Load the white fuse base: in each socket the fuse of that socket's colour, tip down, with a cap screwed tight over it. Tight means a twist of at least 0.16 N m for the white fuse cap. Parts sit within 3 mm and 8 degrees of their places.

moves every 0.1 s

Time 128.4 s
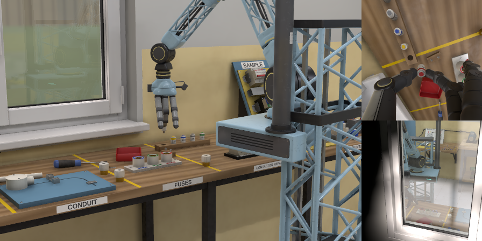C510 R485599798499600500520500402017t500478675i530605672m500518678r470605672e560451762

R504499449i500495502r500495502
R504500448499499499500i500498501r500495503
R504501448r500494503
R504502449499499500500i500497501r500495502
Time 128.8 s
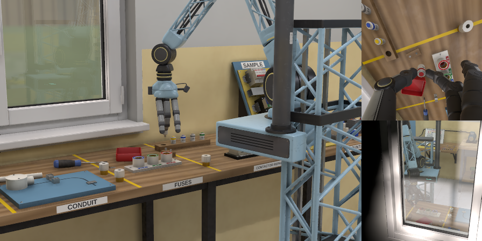C510 R486599776500600500521500402017t500478675i530603673m500518678r470599675e559445751

R504504453i500497501r500498501
R504506459500499500500i500497501r500498501
R502509472i500496502
R501509485
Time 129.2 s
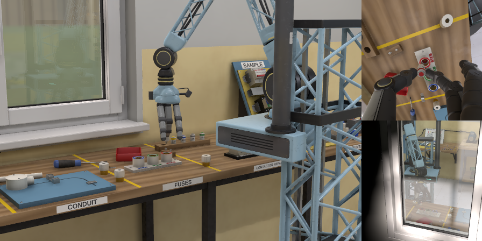C510 R488602758500600501522501403017t500478675i530598675m500518678r470596676e557442743

R500507494
R501504497
hold
R500500500
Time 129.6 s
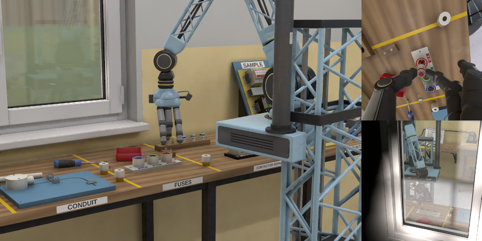C510 R488604757500600500522500403017t500478675i530596676m500518678r470595676e556442744

hold
hold
hold
R500508499
R500516499
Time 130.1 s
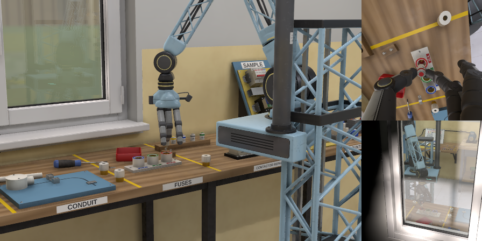C510 R488607756500600500522500403017t500478675i530596676m500518678r470595676e555443744

R499521499
R500520499
R500517499
R501514500
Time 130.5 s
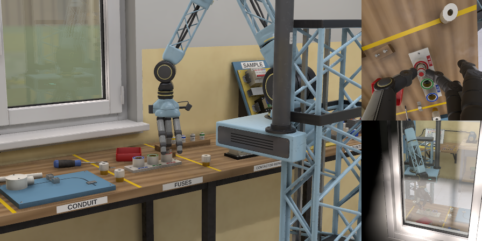C510 R488615756500600500522500403017t500478675i530596676m500518678r470595676e549447748

R500511500
R500510500t500507498i500499500m500490497
R500506500t500502499m500497499
Rt500499500i500501500m500501500
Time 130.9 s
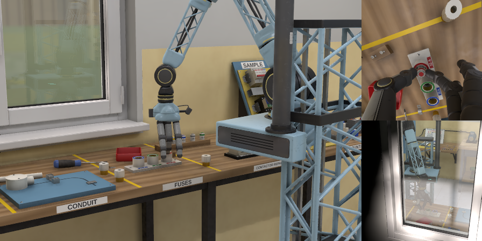C510 R488618756500600500522500403018t500477675i530595676m500518677r470595676e546449750

Ri500501500
Rm500501501
Rt500499500m500502501
Rt500497500m500504501
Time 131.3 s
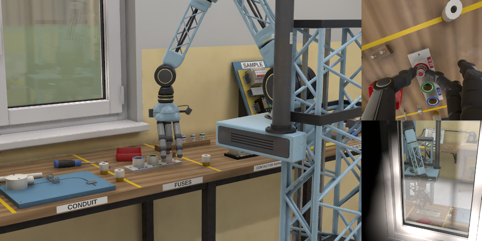C510 R488618756500600500522500403020t500475676i530596676m500518677r470595676e546449750

Rt500494500i500509495m500510501r500510495
Rt500493500i500516491m500512501r500517491
Rt500496500i500520487m500513502r500521487
Rt500499500i500516489m500512502r500517488
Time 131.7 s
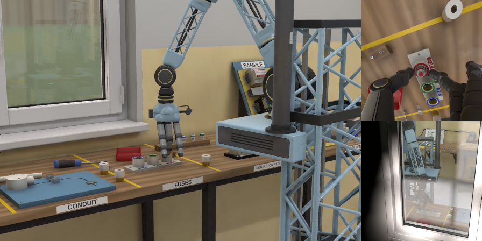C510 R488618756500600500522500403037t500469676i530613666m500529678r470614666e545449750

Rt500501500i500513490m500502501r500510492
Ri500508493m500497500r500509493
Ri500505496
hold
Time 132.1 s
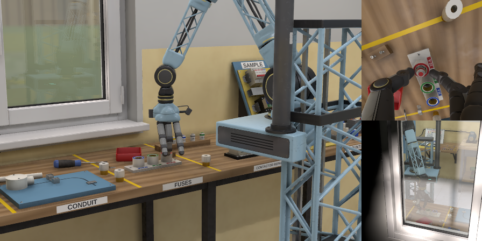C510 R488618756500600500522500403036t500470676i530624657m500529678r470623659e545449750

Ri500501499r500502498
hold
Ri500501499r500502498
R500498500i500503497
